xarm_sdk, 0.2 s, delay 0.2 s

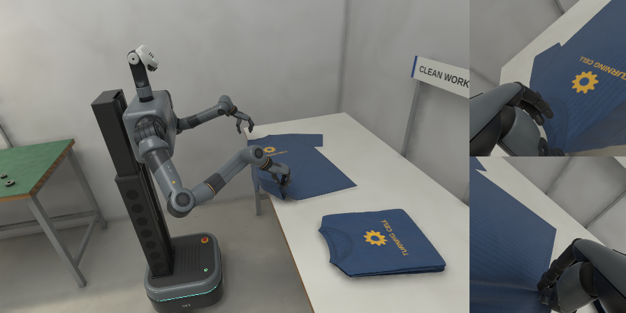R 589 -239 888, 8 0 -100, 100 2 8, 0, tips 15 38 123, 24 50 125, 6 51 124, -13 48 121. L 509 333 902, 0 0 -100, -100 -1 0, 46, tips 17 -15 124, 26 -78 125, 6 -78 125, -15 -78 121. Base. Camera 338 -1242 1655, 5 86 -51, 99 -12 -11
right.set_servo_cartesian([589.2, -238.7, 888.0, 175.3, 0.1, 91.0])
right.set_gripper_position(0)
right.move_thumb(15.1, 38.3, 123.1)
right.move_index(23.7, 49.8, 124.6)
right.move_middle(5.6, 51.1, 124.3)
right.move_ring(-12.6, 47.6, 120.6)
left.set_servo_cartesian([509.0, 332.8, 902.2, -180.0, 0.0, -89.4])
left.set_gripper_position(409)
left.move_thumb(17.0, -15.3, 123.9)
left.move_index(26.4, -77.7, 124.7)
left.move_middle(5.6, -78.2, 125.0)
left.move_ring(-15.4, -78.2, 121.0)
base.move(0.0, 0.0, 0.0)

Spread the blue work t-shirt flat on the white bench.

right.set_servo_cartesian([589.1, -238.8, 888.0, 175.3, 0.1, 91.0])
right.move_thumb(21.4, 72.4, 104.9)
right.move_index(21.7, 28.9, 113.8)
right.move_middle(5.6, 41.6, 118.6)
right.move_ring(-12.6, 47.8, 120.9)
left.move_thumb(16.7, -14.9, 124.0)
left.move_index(26.6, -78.0, 124.7)
left.move_middle(5.6, -78.7, 124.7)
left.move_ring(-15.1, -78.5, 120.8)
base.move(-0.1, 0.0, 0.0)
